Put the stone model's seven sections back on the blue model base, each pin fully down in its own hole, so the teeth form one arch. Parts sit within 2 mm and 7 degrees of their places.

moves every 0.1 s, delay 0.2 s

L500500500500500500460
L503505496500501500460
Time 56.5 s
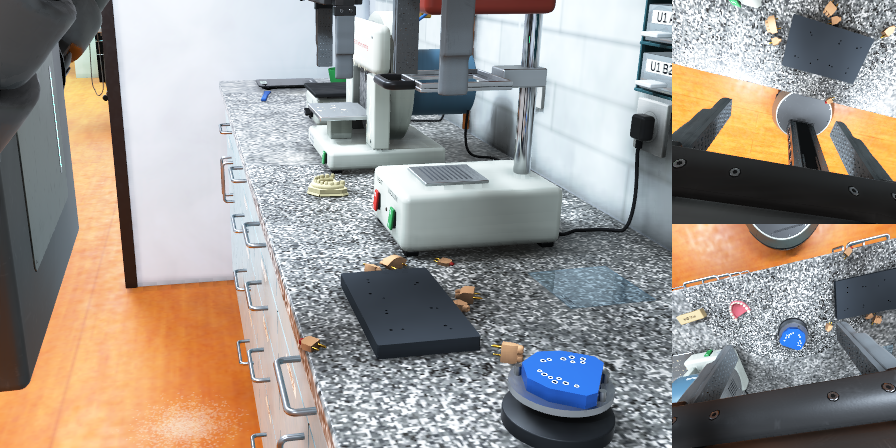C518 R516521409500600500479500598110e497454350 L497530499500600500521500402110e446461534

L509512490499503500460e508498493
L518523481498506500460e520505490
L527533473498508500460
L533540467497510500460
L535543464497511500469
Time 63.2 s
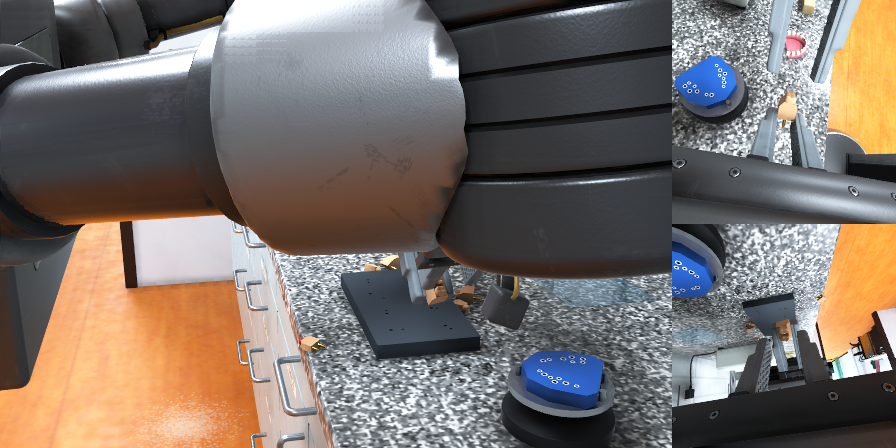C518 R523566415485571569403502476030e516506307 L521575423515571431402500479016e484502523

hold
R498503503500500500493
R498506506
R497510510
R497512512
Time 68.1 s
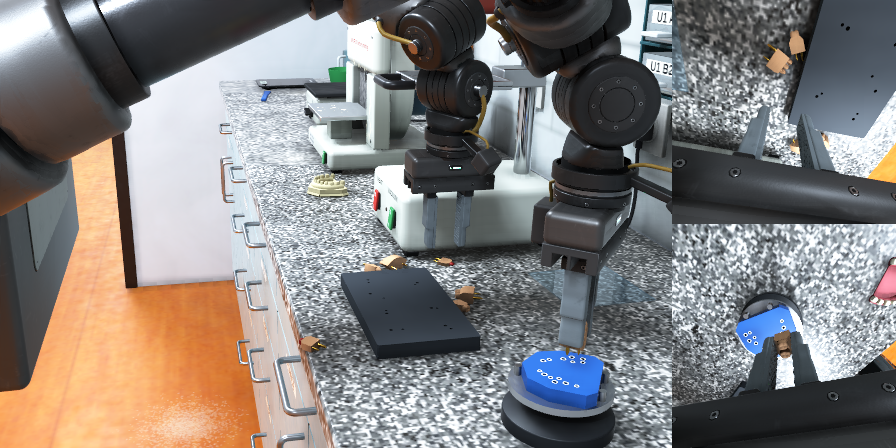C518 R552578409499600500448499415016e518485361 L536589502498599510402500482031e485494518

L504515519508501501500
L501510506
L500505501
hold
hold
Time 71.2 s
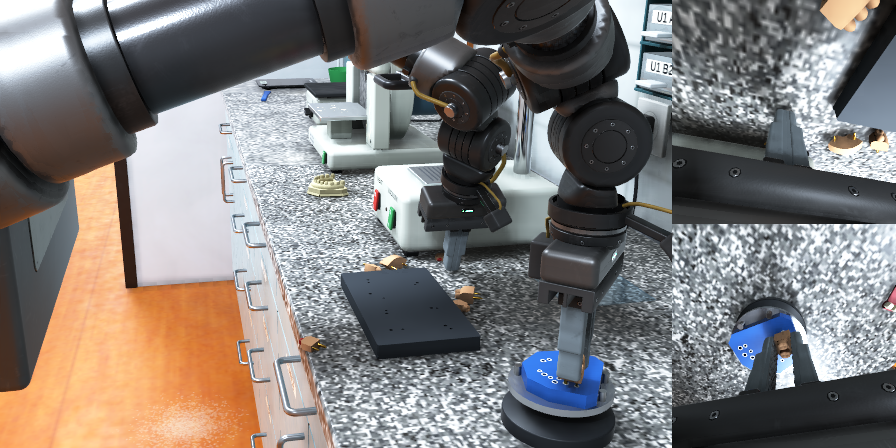C518 R553587409500600499448499415016e521492362 L540603514495595531401500483000e493508508

L502501493
L501501495
hold
L500500499500500500531
hold
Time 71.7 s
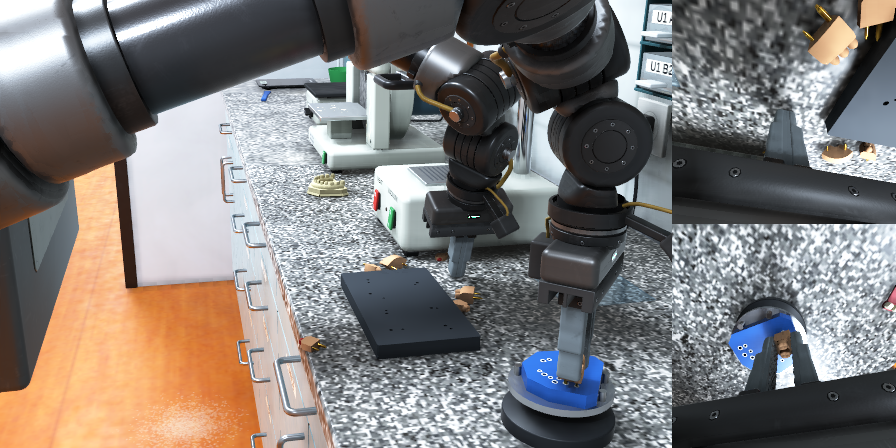C518 R553587409500600499448499415016e521492362 L541604510495595531402500483000e494508506

hold
hold
hold
hold
hold
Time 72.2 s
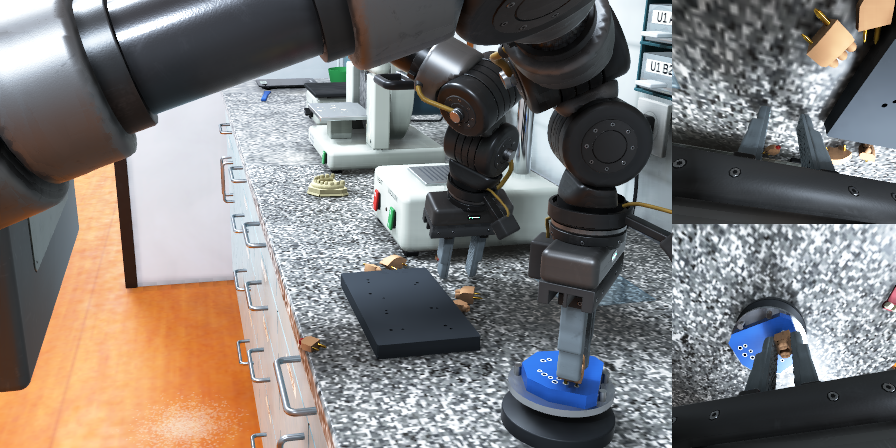C518 R553587409500600499448499415016e521492361 L541604510495595531402500483031e494508506

L500499500
L500497500
L500491500
L500485500500499499495
L499482500498494497500
L498483500495487495500
L498489501491474491500
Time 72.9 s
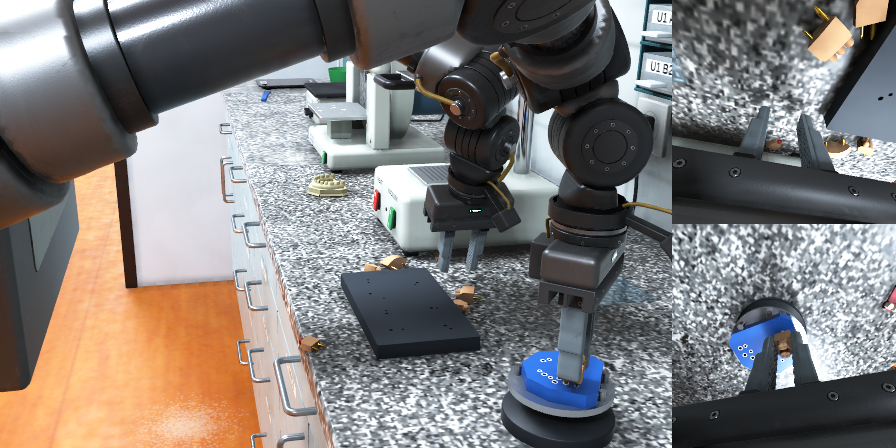C518 R553587409500600499448499415016e521492361 L541600510495595531402501482031e494506506

L498497500487464488500
L498501501486461489500e482507538
L498502501486465491500
L499501500490476494500
L500500499495488497500
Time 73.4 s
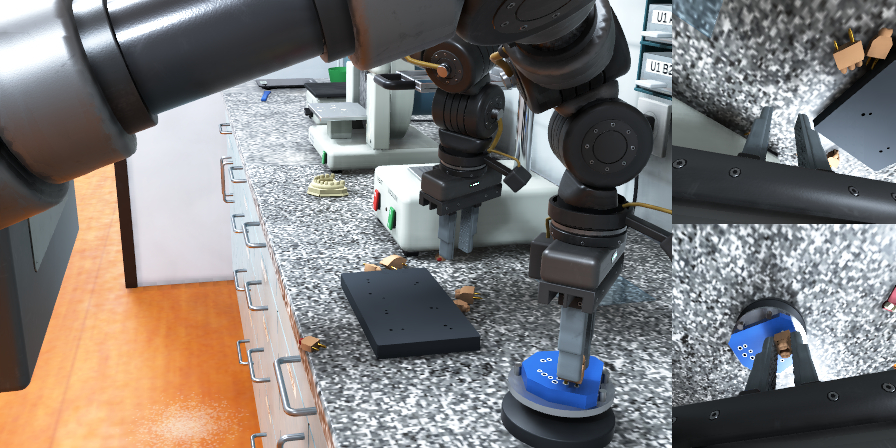C518 R553587410500600499448499415016e521492361 L541596510500599513421508439026e487505520

hold
L500500499500499500500
hold
hold
R499501500
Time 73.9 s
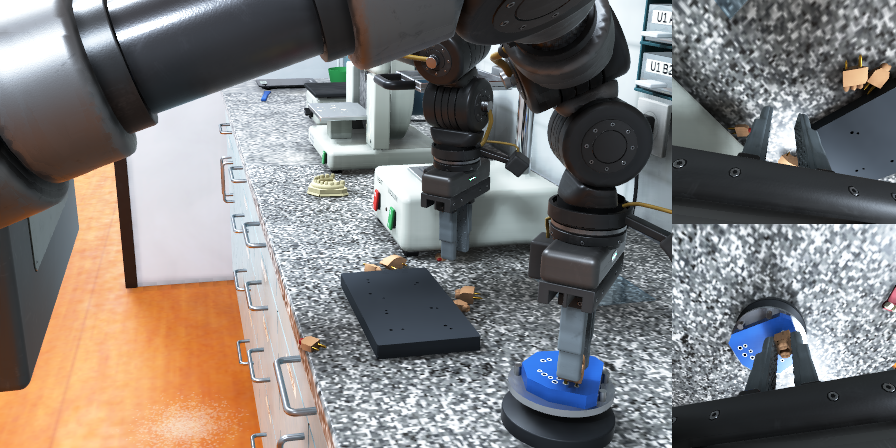C518 R553587409500600499448499415016e521492362 L540596510504600505438506422026e484507526

R500502500
R500504500
R500506500
R500505500
R500503500
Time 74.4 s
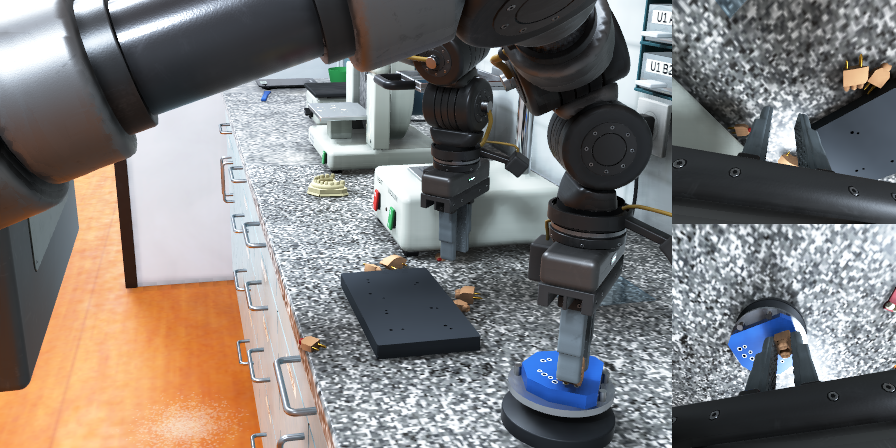C518 R553588410500600499448499415016e521493362 L540596510504600505438506422026e484507526

R500502500
R500502500500500500514
R500502500500500500507
hold
hold
